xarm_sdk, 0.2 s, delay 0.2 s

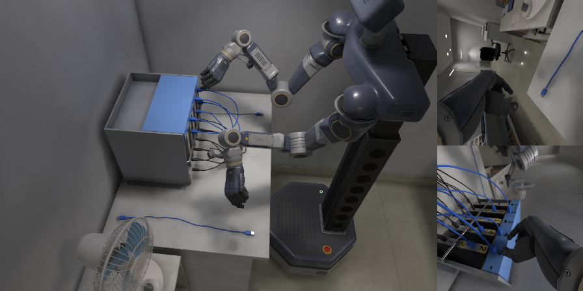R 585 -103 345, 74 4 -67, 0 100 6, 9, tips 16 30 124, 16 64 125, 6 43 75, -10 41 66, -21 39 60. L 388 329 179, -53 19 -83, -30 -95 -2, 11, tips 15 -29 125, 16 -65 126, 6 -44 74, -10 -40 66, -22 -39 59. Base. Camera 391 948 1234, 8 -63 -77, -99 -11 -2
right.set_servo_cartesian([584.9, -103.4, 345.1, 175.1, 47.6, 176.1])
right.set_gripper_position(77)
right.move_thumb(15.6, 30.0, 124.4)
right.move_index(15.6, 64.1, 125.4)
right.move_middle(6.4, 43.4, 74.5)
right.move_ring(-9.9, 40.6, 66.1)
right.move_little(-21.4, 38.8, 59.7)
left.set_servo_cartesian([387.9, 328.6, 179.4, -178.6, 34.3, -16.8])
left.set_gripper_position(96)
left.move_thumb(15.4, -28.7, 124.6)
left.move_index(15.5, -65.2, 125.7)
left.move_middle(6.2, -44.0, 73.7)
left.move_ring(-9.5, -40.1, 65.7)
left.move_little(-21.5, -39.5, 59.4)
base.move(0.0, 0.0, 0.0)

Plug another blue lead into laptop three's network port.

right.set_servo_cartesian([587.5, -88.9, 338.0, 175.1, 47.6, 175.7])
right.move_thumb(15.8, 30.0, 124.3)
right.move_index(15.4, 64.1, 125.3)
right.move_middle(6.4, 43.3, 74.6)
right.move_little(-21.2, 38.8, 59.8)
left.set_servo_cartesian([360.8, 364.2, 127.3, -178.7, 35.0, -3.1])
left.set_gripper_position(95)
left.move_thumb(15.4, -29.2, 124.6)
left.move_index(15.4, -65.1, 125.7)
left.move_middle(6.2, -44.0, 73.6)
left.move_ring(-9.6, -40.0, 65.6)
left.move_little(-21.4, -39.5, 59.5)
base.move(0.1, 0.0, 0.0)
